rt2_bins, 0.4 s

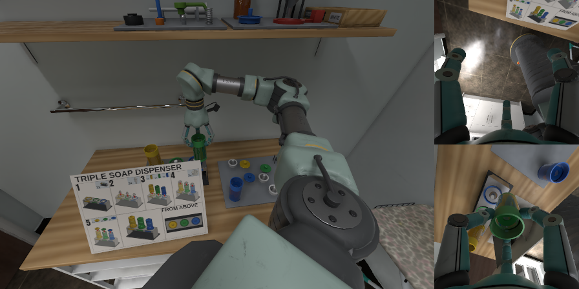R 458 -399 273, 0 0 -100, -75 67 0, 48, tips 0 -31 146, 28 17 146, -28 16 146. L 430 141 483, 0 0 -100, 0 -100 0, 142, tips 0 82 147, 71 -41 147, -71 -41 147. Base. Head -50 41. Camera 81 -66 693, 48 -57 -66, -76 -65 0

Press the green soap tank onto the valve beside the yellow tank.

0 183 157 114 128 128 127 194 128 128 128 128 128 128 128 128 128 128 128 128 128 128 128 0 128 128 128 128 128 128 128 128 128 128 128 128 128 128
